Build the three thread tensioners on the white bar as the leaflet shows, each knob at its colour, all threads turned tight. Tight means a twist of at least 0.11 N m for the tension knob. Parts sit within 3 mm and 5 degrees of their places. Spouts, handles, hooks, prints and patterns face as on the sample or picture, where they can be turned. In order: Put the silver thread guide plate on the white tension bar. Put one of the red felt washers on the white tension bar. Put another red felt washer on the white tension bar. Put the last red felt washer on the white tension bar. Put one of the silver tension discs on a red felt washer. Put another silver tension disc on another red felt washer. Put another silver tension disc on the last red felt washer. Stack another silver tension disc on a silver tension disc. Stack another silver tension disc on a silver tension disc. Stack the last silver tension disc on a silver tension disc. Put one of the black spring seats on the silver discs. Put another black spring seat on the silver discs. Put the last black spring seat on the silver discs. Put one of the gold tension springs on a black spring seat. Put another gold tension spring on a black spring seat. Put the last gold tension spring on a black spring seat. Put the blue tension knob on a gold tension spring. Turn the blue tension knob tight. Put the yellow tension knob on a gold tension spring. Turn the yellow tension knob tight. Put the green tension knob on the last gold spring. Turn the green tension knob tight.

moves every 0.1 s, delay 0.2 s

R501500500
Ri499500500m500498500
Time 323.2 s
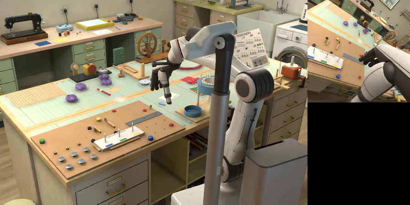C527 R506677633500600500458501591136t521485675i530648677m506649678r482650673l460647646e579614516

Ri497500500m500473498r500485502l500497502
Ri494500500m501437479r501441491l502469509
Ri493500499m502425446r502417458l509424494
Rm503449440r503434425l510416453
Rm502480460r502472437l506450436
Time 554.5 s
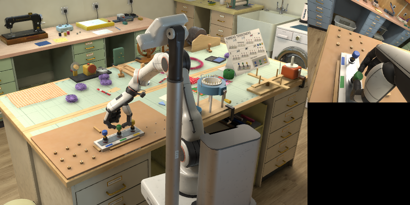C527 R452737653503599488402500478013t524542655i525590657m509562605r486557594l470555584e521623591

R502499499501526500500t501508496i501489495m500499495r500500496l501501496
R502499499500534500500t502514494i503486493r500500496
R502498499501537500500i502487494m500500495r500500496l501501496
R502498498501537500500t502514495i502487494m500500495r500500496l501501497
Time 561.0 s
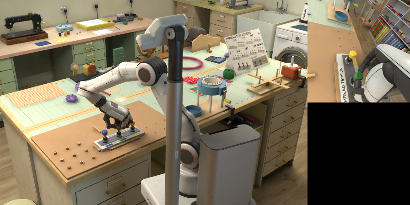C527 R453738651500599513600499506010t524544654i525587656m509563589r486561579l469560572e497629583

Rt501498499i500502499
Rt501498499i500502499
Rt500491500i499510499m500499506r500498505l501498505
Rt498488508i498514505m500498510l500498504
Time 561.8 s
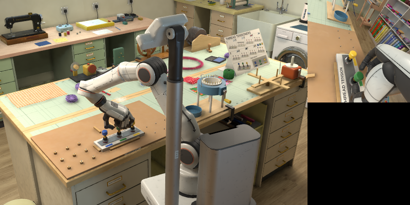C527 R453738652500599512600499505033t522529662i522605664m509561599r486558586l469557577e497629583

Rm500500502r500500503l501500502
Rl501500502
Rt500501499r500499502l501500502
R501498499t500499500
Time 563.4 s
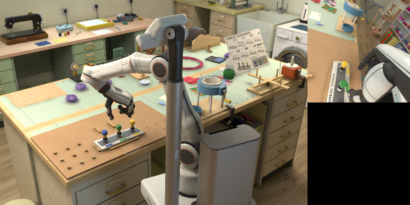C527 R457714646496599511595500530045t522520675i521612676m509562605r486557594l470556584e513618570

R513485486501481500500
R513486486500482500500
R510489489499486500500
R507493493500491500500
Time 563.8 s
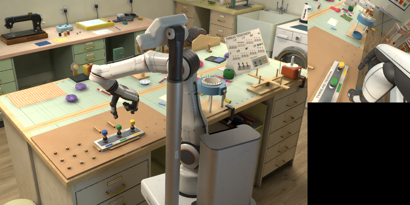C527 R462707640493599510583500556045t522520675i521612676m509562605r486557594l470556584e528613560

R504496496500495500500
hold
hold
hold
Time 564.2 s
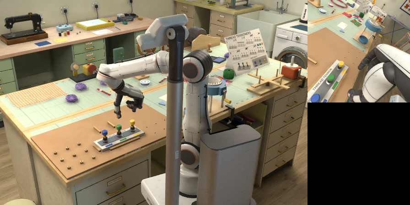C527 R465704636491599509573500569045t522520675i521612676m509562605r486557594l470556584e537613554

hold
hold
hold
hold
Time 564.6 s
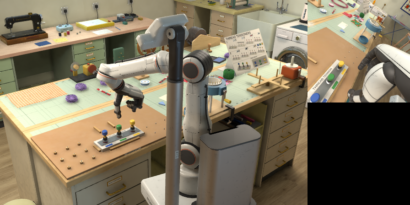C527 R465704636492599509573500569045t522520675i521612676m509562605r486557594l470556584e537613554

hold
hold
hold
hold
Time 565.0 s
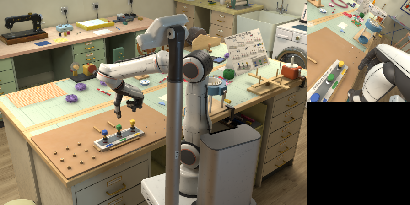C527 R465704636492599509573500568045t522520675i521612676m509562605r486557594l470556584e537613554

hold
hold
hold
hold
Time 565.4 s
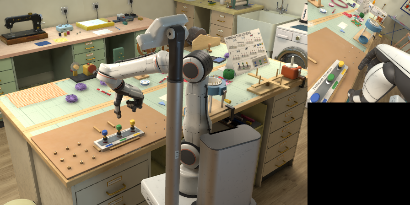C527 R465704636492599509573500568045t522520675i521612676m509562605r486557594l470556584e537613554

done
